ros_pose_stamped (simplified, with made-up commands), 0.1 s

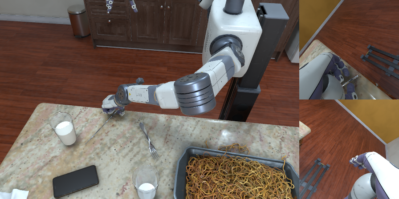R 521 6 347, 0 0 -100, 100 0 0, 96, tips 15 -12 123, 21 106 124, 4 106 125, -13 107 122, -28 104 102. L 515 315 1, -1 0 -100, -91 41 1, 8, tips 18 -30 106, 18 -64 108, 6 -43 74, -10 -40 66, -22 -39 60. Camera 264 971 811, 10 -68 -73, -99 -14 0
right_pose: {position: {x: 0.5209, y: 0.0057, z: 0.3472}, orientation: {x: -0.707, y: -0.707, z: 0.000, w: 0.000}}
right_gripper: {position: 0.0960}
right_thumb: {thumb_x: 0.0149, thumb_y: -0.0120, thumb_z: 0.1231}
right_index: {index_x: 0.0211, index_y: 0.1056, index_z: 0.1242}
right_middle: {middle_x: 0.0039, middle_y: 0.1063, middle_z: 0.1253}
right_ring: {ring_x: -0.0126, ring_y: 0.1067, ring_z: 0.1216}
right_little: {little_x: -0.0281, little_y: 0.1043, little_z: 0.1022}
left_pose: {position: {x: 0.5148, y: 0.3152, z: 0.0011}, orientation: {x: 0.544, y: -0.839, z: -0.004, w: 0.002}}
left_gripper: {position: 0.0084}
left_thumb: {thumb_x: 0.0177, thumb_y: -0.0302, thumb_z: 0.1064}
left_index: {index_x: 0.0180, index_y: -0.0635, index_z: 0.1079}
left_middle: {middle_x: 0.0062, middle_y: -0.0435, middle_z: 0.0742}
left_ring: {ring_x: -0.0101, ring_y: -0.0399, ring_z: 0.0662}
left_little: {little_x: -0.0217, little_y: -0.0393, little_z: 0.0597}

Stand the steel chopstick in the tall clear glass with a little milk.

right_pose: {position: {x: 0.5205, y: 0.0056, z: 0.3475}, orientation: {x: -0.707, y: -0.707, z: 0.000, w: 0.000}}
left_pose: {position: {x: 0.5148, y: 0.3152, z: -0.0059}, orientation: {x: 0.544, y: -0.839, z: -0.003, w: 0.001}}
left_gripper: {position: 0.0082}
left_thumb: {thumb_x: 0.0178, thumb_y: -0.0306, thumb_z: 0.1070}
left_index: {index_x: 0.0179, index_y: -0.0637, index_z: 0.1080}
left_middle: {middle_x: 0.0062, middle_y: -0.0435, middle_z: 0.0743}
left_ring: {ring_x: -0.0101, ring_y: -0.0399, ring_z: 0.0663}
left_little: {little_x: -0.0215, little_y: -0.0393, little_z: 0.0597}
